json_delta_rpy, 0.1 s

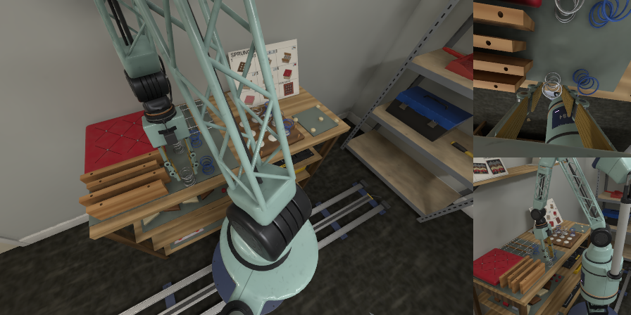R 383 -56 94, -20 13 -97, -53 -85 0, 54. Base. Head -58 54. Camera 19 148 687, 31 -50 -81, -85 -53 0

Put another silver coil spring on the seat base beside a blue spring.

{"arm": {"position": {"x": -0.8, "y": -0.6, "z": 15.8}, "grip": 0.24}}
